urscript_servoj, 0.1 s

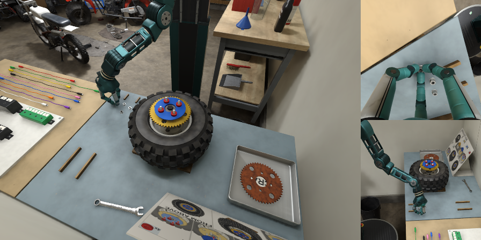R joints 34 19 54 -32 -42 -129, 423 -282 15, 0 0 -100, -38 92 0, 8, tips 0 -13 152, 11 6 152, -10 6 152. Torso joints 835. Base. Camera 954 175 615, -63 -13 -77, -22 98 1
servoj([0.6011, 0.3294, 0.9398, -0.5501, -0.7369, -2.2497])
rq_move(241)
set_thumb([0.000, -0.013, 0.152])
set_index([0.011, 0.006, 0.152])
set_middle([-0.010, 0.006, 0.152])
set_torso([0.835])
set_base([0.000, 0.000, 0.0000])

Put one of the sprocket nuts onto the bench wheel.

servoj([0.6011, 0.3307, 0.9356, -0.5509, -0.7354, -2.2484])
rq_move(255)
set_thumb([0.000, -0.005, 0.148])
set_index([-0.001, 0.000, 0.146])
set_middle([0.001, -0.001, 0.146])
set_base([0.000, 0.000, -0.0001])
